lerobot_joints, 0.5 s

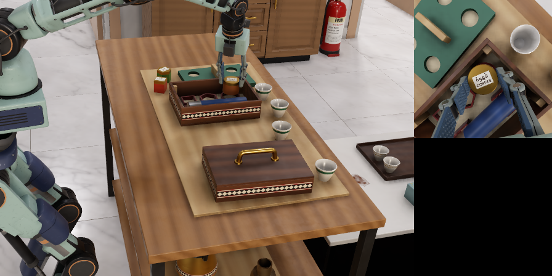R joints 23 63 45 68 -34 53 -35, 700 59 95, 15 21 -97, 79 -61 -1, 52. Torso joints 349. Base. Camera -19 -1404 897, 34 77 -54, 93 -38 4
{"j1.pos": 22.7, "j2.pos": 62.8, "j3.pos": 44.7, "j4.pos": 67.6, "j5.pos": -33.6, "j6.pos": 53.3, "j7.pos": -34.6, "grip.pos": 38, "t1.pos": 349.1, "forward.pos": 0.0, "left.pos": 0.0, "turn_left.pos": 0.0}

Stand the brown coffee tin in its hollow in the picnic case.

{"j1.pos": 22.8, "j2.pos": 63.0, "j3.pos": 44.4, "j4.pos": 68.1, "j5.pos": -33.8, "j6.pos": 52.5, "j7.pos": -34.5, "grip.pos": 31, "t1.pos": 349.1, "forward.pos": 0.0, "left.pos": 0.0, "turn_left.pos": 0.0}
